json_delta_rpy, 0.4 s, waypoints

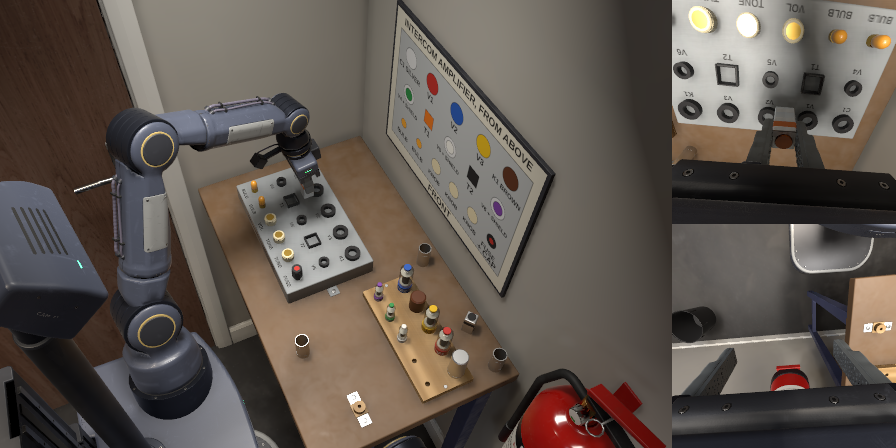R 329 -300 222, 0 0 -100, -3 100 0, 110. L 464 420 144, 14 1 -99, -5 100 0, 23. Camera 166 -464 1224, 23 56 -80, 92 -39 0

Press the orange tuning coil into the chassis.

{"right": {"position": {"x": 0.1, "y": 0.0, "z": 0.0}}, "left": {"position": {"x": -26.3, "y": 40.0, "z": -21.9}, "rotation": {"roll": -0.1, "pitch": 0.1, "yaw": -0.8}, "grip": 0.00}}
